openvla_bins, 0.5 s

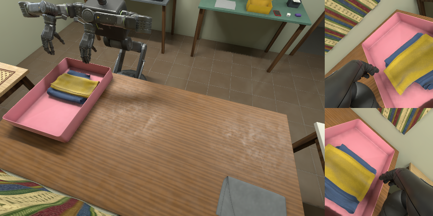R -697 -402 1041, -2 57 82, -26 79 -55, 96, tips 15 -12 123, 21 106 124, 4 106 126, -12 105 122, -28 103 103. L -466 -337 1001, -2 57 82, 36 -77 53, 96, tips 15 12 123, 21 -104 125, 4 -106 125, -13 -105 122, -28 -103 103. Base. Camera 870, 2 -57 -82

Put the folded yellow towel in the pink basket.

128 110 116 137 131 126 255 128 128 128 128 128 128 128 128 128 128 128 128 128 128 128 134 112 116 138 131 126 255 128 128 128 128 128 128 128 128 128 128 128 128 128 128 128 128 128 128
